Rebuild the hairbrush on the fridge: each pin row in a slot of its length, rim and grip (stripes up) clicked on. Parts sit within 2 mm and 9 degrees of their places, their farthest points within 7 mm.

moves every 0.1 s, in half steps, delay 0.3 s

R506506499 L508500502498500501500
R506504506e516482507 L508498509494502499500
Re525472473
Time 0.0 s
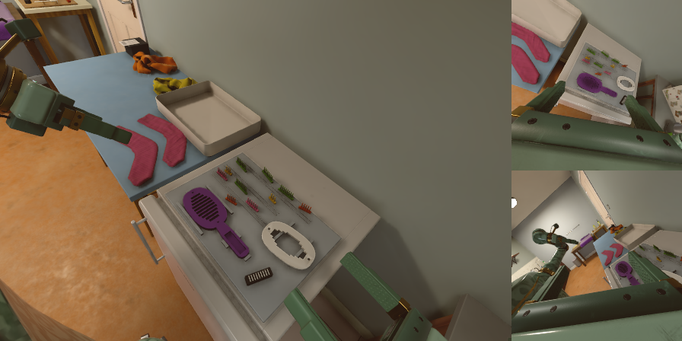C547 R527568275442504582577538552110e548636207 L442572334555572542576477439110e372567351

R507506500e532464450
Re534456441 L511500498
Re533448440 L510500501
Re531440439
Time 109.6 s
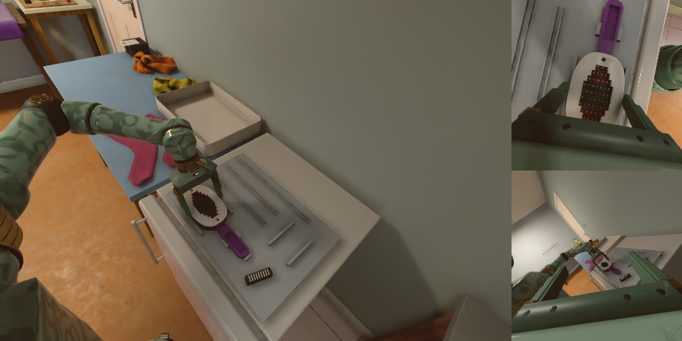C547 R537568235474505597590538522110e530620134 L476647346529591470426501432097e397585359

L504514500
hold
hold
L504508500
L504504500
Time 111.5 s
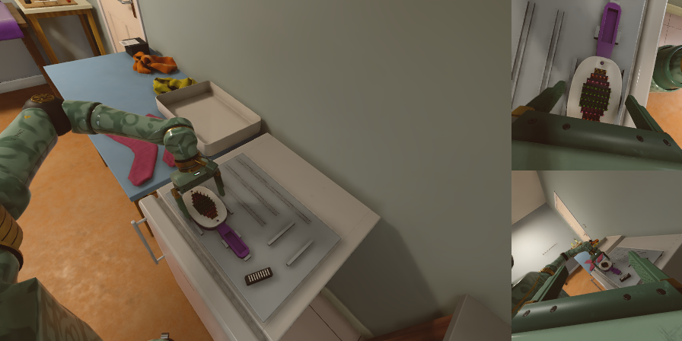C547 R537568235474505597590538522110e530620134 L477646345528591470426500433110e398585359

hold
hold
hold
L504508500
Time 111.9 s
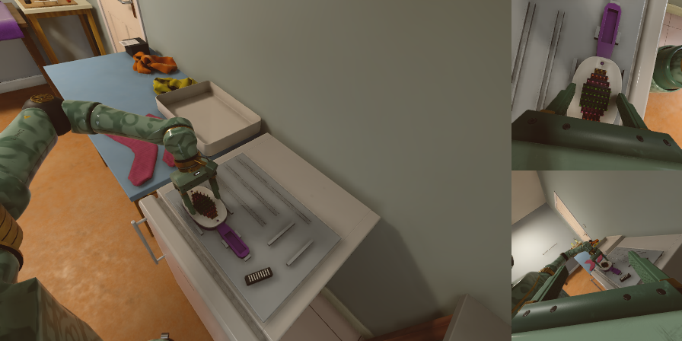C547 R537568235474505597590538522110e530620134 L477646345528591470426501432073e398585359

L504512500
L503516498
L503518498
L504518500
L504524500e455490488
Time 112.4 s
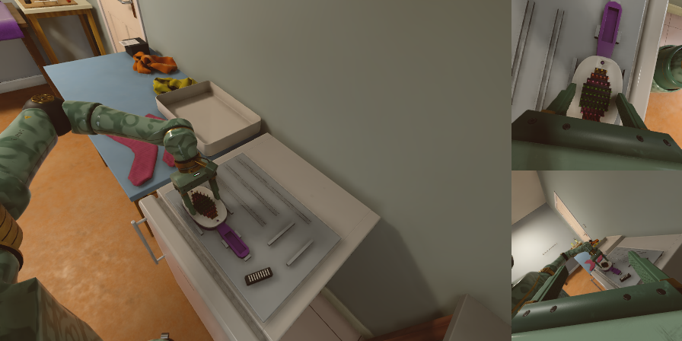C547 R537568235474505597590538522110e530620134 L477647345528591470426501432073e398586359

L504528500
L504532500
L504534500
hold
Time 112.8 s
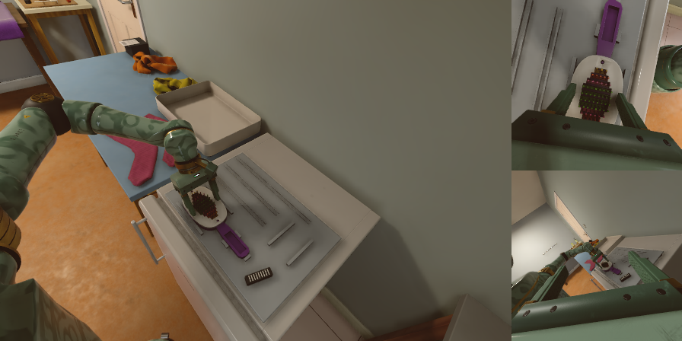C547 R537568234474505597590538522110e529620134 L477647345528591470426501432073e398585359

hold
L504524500
L504516500
L504500500501500502500
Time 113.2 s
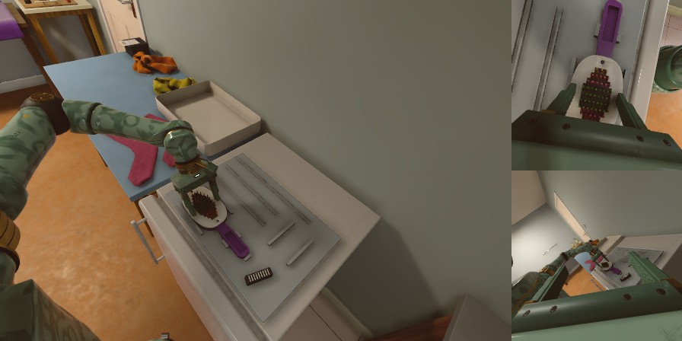C547 R537568234474505597590538522110e529620134 L477648345528591469426500432073e398585359

L506482499
L514466489501494502500
L525462475501484502500
L546476448502462503500
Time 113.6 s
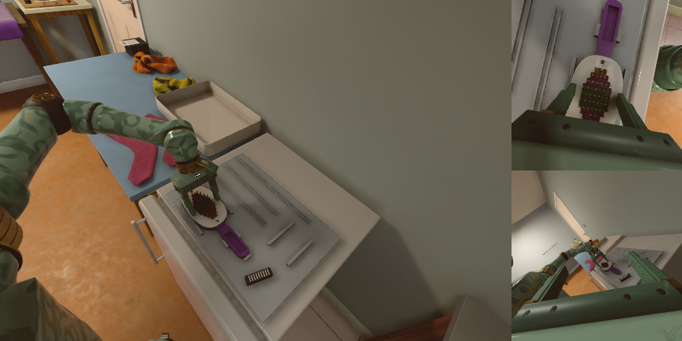C547 R538568235474505597590538522110e529620134 L477647345528591469426500432073e398585359

L566490424500442504469
L581500410500432504500
L584506407502428503500
L585508401502424503500e575504501
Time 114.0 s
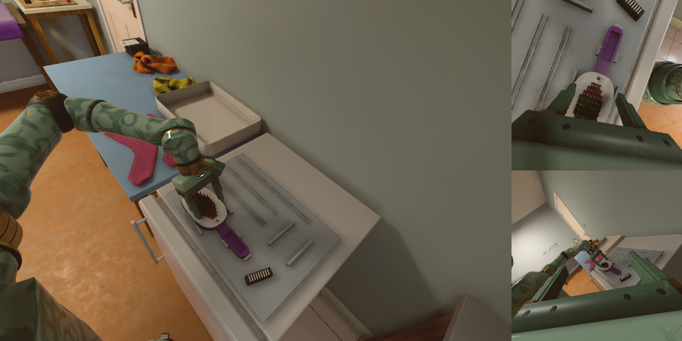C547 R537568235474505597590538522110e529620134 L483640337532592477442500419073e401583360

L587508400500422504500
L586508403499426503500
L577508411501432502500
L555506436501450502500
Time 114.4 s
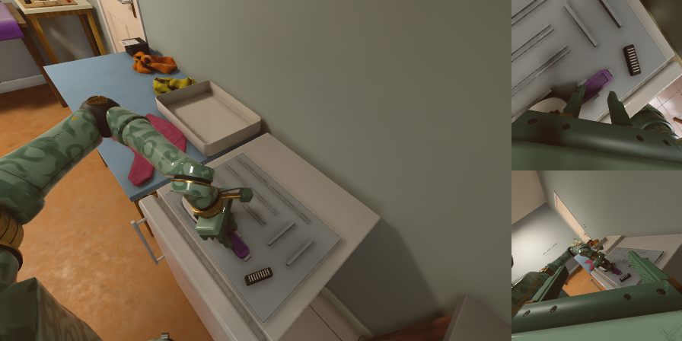C547 R537568235474505597590538522110e530620134 L500640317537593497492500400042e427585360

L535504465500472500500
L519504486500488500500
hold
hold
